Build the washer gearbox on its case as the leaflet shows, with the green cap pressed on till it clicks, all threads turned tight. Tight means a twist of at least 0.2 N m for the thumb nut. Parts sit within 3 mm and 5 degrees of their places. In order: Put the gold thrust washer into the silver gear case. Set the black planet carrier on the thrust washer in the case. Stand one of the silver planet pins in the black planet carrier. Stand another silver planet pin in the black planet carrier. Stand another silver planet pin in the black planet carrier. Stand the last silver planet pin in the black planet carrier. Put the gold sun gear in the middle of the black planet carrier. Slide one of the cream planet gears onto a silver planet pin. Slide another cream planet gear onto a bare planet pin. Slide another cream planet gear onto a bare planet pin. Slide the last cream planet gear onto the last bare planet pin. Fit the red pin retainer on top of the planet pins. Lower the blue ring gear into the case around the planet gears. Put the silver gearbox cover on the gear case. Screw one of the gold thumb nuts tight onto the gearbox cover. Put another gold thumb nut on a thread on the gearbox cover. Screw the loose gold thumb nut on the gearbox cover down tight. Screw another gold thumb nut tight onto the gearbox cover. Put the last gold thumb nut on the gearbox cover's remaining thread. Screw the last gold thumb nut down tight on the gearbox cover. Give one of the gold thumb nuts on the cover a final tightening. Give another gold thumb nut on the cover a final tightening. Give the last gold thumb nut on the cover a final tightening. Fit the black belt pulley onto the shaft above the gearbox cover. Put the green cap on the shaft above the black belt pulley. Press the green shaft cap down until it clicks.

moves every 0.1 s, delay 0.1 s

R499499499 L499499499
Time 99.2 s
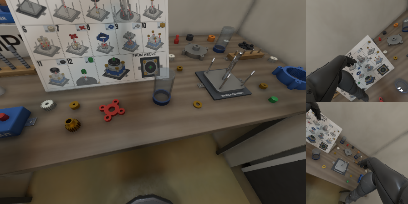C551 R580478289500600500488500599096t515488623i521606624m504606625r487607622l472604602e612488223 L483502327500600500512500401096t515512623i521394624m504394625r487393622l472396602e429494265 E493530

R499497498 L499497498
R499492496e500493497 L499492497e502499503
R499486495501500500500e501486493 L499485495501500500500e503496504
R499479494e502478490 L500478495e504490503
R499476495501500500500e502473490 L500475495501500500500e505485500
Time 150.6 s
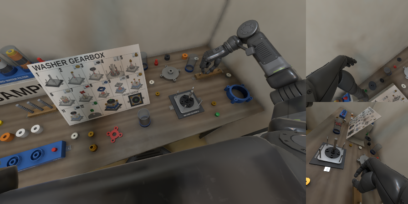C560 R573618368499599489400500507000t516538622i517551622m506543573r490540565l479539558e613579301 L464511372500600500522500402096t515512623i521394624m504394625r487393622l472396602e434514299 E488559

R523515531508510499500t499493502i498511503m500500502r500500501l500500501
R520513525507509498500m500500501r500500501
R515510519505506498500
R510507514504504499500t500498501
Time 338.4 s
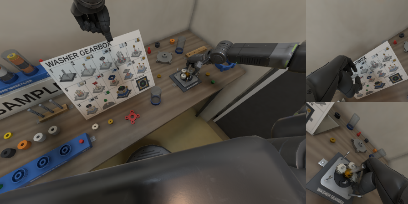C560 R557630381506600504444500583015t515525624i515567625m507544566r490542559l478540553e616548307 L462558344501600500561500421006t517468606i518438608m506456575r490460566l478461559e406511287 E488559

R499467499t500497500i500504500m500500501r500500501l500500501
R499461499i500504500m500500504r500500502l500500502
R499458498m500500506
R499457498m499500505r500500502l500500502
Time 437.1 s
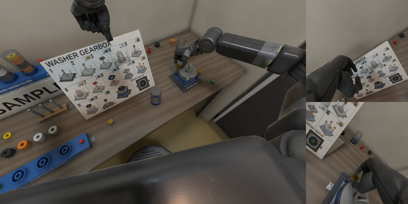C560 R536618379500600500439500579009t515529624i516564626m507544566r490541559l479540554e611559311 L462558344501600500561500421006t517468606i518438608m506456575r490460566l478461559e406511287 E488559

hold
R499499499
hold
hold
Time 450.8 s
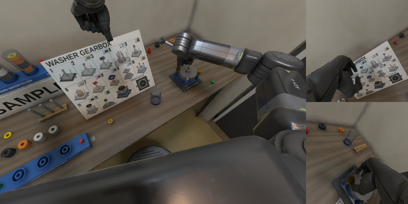C560 R540621381500600500556500583019t513522625i515568625m507544574r491540566l479539559e594569322 L462558344501600501561500421006t517468606i518438608m506456575r490460566l478461559e406511288 E488559

R478499479t507507499
R500499471e512499494
R520498480t500501500
R531499500
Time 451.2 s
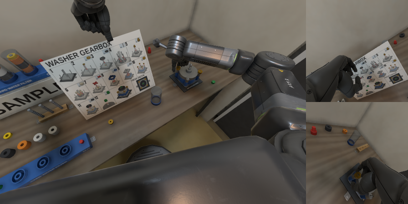C560 R535621376500600501555499583020t516525624i515578626m506544574r491540566l479539559e592570322 L462558343501600500561500421006t517468606i518438608m506456575r490460566l478461559e407511286 E488559

R520499518i500490499
R499498528i500497500
R481500519
R471499497i500501500
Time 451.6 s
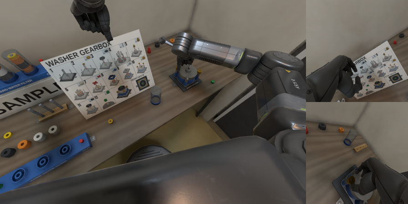C560 R539621382500600499556500583021t509520625i515568625m507544574r491540566l479539559e594568322 L462558344500600500561500421006t517468606i518438608m506456575r490460566l478461559e406511287 E488559

R478498479t508507499
R500499471e511499494
R520498481t501501500
R530499501t499499500i499493499
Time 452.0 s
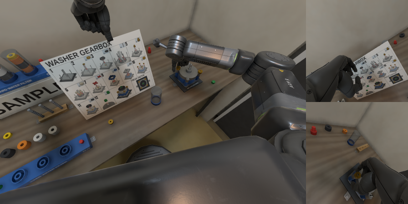C560 R535621376500600501555499583020t516525624i516578626m506544574r491540566l479539559e592570322 L462558343501600500561500421006t517468606i518438608m506456575r490460566l478461559e407511286 E488559

R521499518i500490499
R499499527i500496499
R480500518i500499500
R470499497i500501500
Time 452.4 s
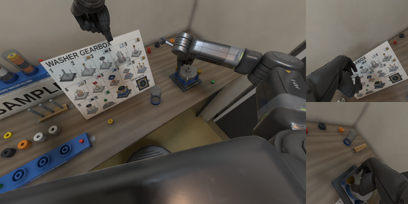C560 R539621382500600499556500583021t509520624i515568625m507544574r491540566l479539559e594569322 L462558344500600500561500421006t517468606i518438608m506456575r490460566l478461559e406511288 E488559

R474498482t508507500
R485498482
Rt501501500
Rt499500500
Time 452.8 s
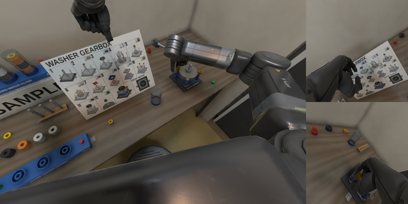C560 R531621378500600500556500583018t516525624i515572626m507544574r491540566l479539559e590570323 L462558344501600500561500421006t517468606i518438608m506456575r490460566l478461559e407511287 E488559

R500499497i500496500
R500499497
R509499491i500495499e510496496
R521499485i500494499
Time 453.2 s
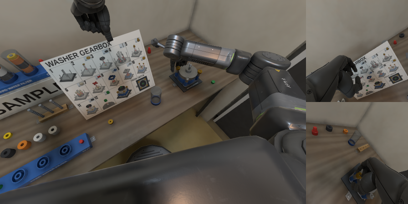C560 R531621377500600500555500583018t515525624i515573626m507544574r491540566l479539559e589570323 L462558343501600500561500421006t517468606i518438608m506456575r490460566l478461559e407511287 E488559

R530499494i499493499
R530500510i499487498
R510498524i500490498
R490499526i499500500
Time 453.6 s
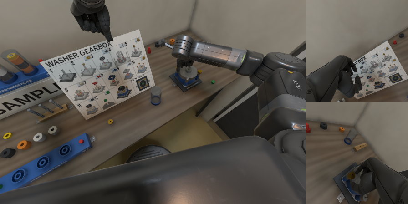C560 R540621379500600500555500583015t515525624i516566625m507544574r490540565l479539559e596569320 L462558343501600500561500421006t517468606i518438608m506456575r490460566l478461559e406510287 E488559

R473499507i499504501
R470499487t506505500i500504501
R489499474t507507500e503500498
R512499473t502502500
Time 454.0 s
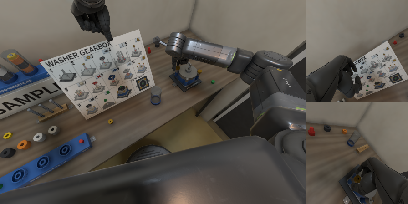C560 R533621379500600500555500583017t514524624i515569626m507544574r491540566l479539559e590570323 L462558344501600500561500421006t517468606i518438608m506456575r490460566l478461559e407511287 E488559

R528498490
R530500510t499499500i499491498
R510498525i499493499
R490499526i500499500
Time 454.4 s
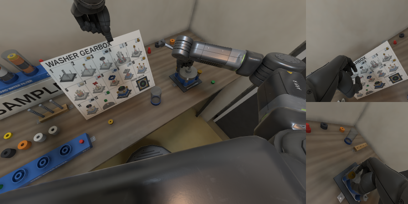C560 R540621379500600500555500583017t515525624i515569625m507544574r490539565l479539559e596569320 L462558343501600500561500421006t517468606i518438608m506456575r490460566l478461559e406511287 E488559

R473499507
R470498487t507504500
R487498475t511507500e502500499
R510499473t503502500
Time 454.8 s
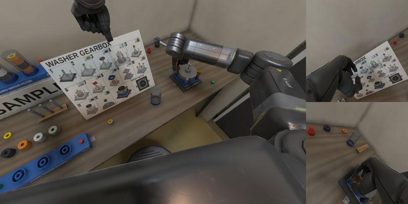C560 R533621379500600500555500583018t514524624i515569625m507544574r491540566l479539559e590570323 L462558344501600500561500421006t517468606i518438608m506456575r490460566l478461559e406511287 E488559

R527499491t500501500
R531501509t499500500i499491499
R511498523i499491499
R490498526i499498499
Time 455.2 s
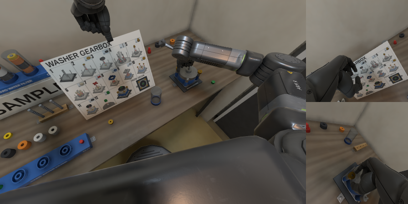C560 R540621379500600500555500583016t516525624i516569626m506544574r490540566l479539559e596569320 L462558343501600500561500421006t517468606i518438608m506456575r490460566l478461559e406511287 E488559

R481499510i499501500
R488499492501498500500
R497499486501482500500t508508499e520495490
R501499490500460500500t503504500e536490480
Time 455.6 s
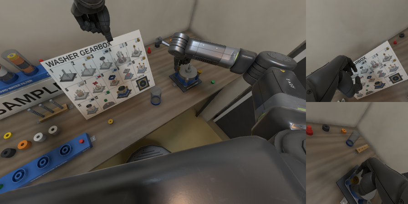C560 R537621380500600500553500584018t514523624i515569625m507544574r491540566l479539559e592569322 L462558344501600500561500421006t517468606i518438608m506456575r490460566l478461559e407511287 E488559

R501498496500443500500t500501500e541487475
R500498497500438501500t499499500e538489473
R500499498500441501500e530486478
R499499499500448501500
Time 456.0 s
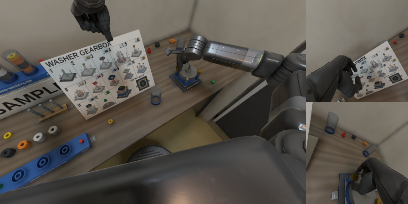C560 R536622379501600499486501599017t515525624i515569626m507544574r491540566l479539559e605565315 L462558344501600500561500421006t517468606i518438608m506456575r490460566l478461559e406511287 E488559

R499498500501455501500
R498498500501471501500
R500497500501487501500
R499498499
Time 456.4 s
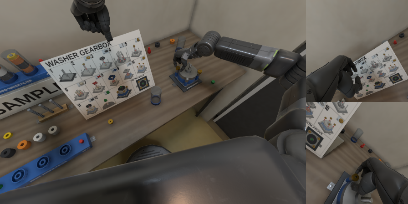C560 R536621379500600500441500581017t515524624i515569626m507544574r491540566l479539559e611562310 L462558344501600500561500421006t517468606i518438608m506456575r490460566l478461559e406511287 E488559

hold
hold
Rt500504500i500494500
hold
Rt500504500i501494500
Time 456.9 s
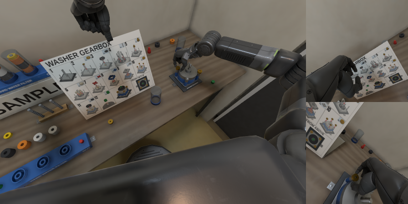C560 R536621379500600500439500579016t515525624i515568626m507544574r491540566l479539559e611562310 L462558344501600500561500421006t517468606i518438608m506456575r490460566l478461559e406511287 E488559

Rt500504500i500499499
hold
Rt500503500
Rt500502499i501493499
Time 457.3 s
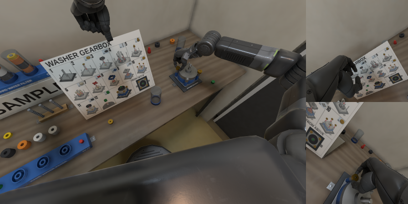C560 R536621379500600500439500579010t515529624i515566626m507544574r491540566l479539559e611562310 L462558344501600500561500421006t517468606i518438608m506456575r490460566l478461559e406511287 E488559

Rt501509498i502486497m500500498r499501498l500501498
R499499499t501515495i503480494m500500497r500500497l501500497
Rt501516495m500500497r500500497l501500497
Rt501517494i503481493m500500497r500500497l501500498
Rm500500497r500500497l500500498
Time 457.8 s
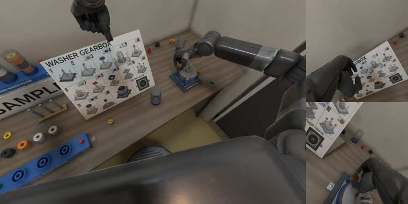C560 R536621379500600500439500579008t515531624i515564625m507544571r490540563l479539557e611562310 L462558344501600500561500421006t517468606i518438608m506456575r490460566l478461559e406511287 E488559

R500499498500506500500m500500497r500500497l500500498
R500499498500517500500m500500497r500500497l500500498e498498502
R500499498500527500500
R500499499500532499500t503516495m500500497r500501498l500501498
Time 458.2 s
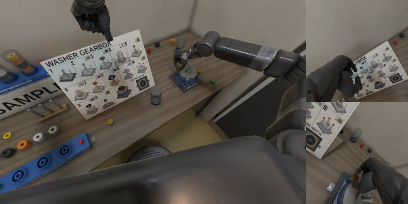C560 R536621379500600500446500584007t514531623i515564625m507544567r491540559l479539554e611562310 L462558344501600500561500421006t517468606i518438608m506456575r490460566l478461559e406511287 E488559

R500499499500533499500
R501498499500533499500t507517495i503481494m500500497r499501498
R501498499501527500500
Rt508517495m500501499r500501499l500501499
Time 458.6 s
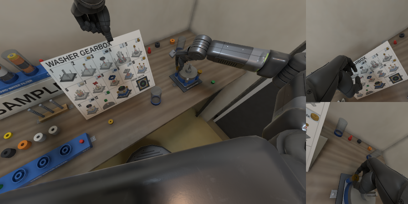C560 R536622379500600500478500598008t511531623i515563625m507544565r491541558l479540552e608564313 L462558344501600500561500421006t517468606i518438608m506456575r490460566l478461559e407511287 E488559

hold
hold
Rt510518495r499502499
R500499499500500500500
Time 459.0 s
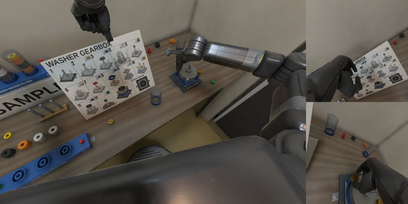C560 R536622379499600501496499600008t511531624i516563625m507545563r490542556l478541551e606565314 L462558343501600500561500421006t517468606i518438608m506456575r490460566l478461559e407511287 E488559

hold
hold
hold
R499499499500500500500t510518494i502482494
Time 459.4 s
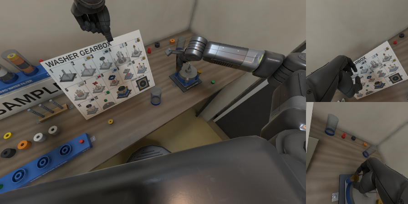C560 R536622379499600501495499600008t511531624i516563625m507545563r490543556l478541551e606565314 L462558344501600500561500421006t517468606i518438608m506456575r490460566l478461559e406511287 E488559

hold
Rt511518494i502483494
hold
Ri502484495
R500499499t505509498i501492498
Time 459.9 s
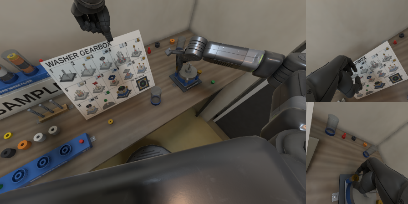C560 R536622379499600501495499600009t512530624i515563625m507545563r490543556l478541551e606565314 L462558344501600500561500421006t517468606i518438608m506456575r490460566l478461559e406511287 E488559

R502499498500502499500t499500500i500501500
R502499498499502499500t500499500
R502499498499502499500t500498500i500501500
Rt500497500i500500499
Rt500496500i500502500
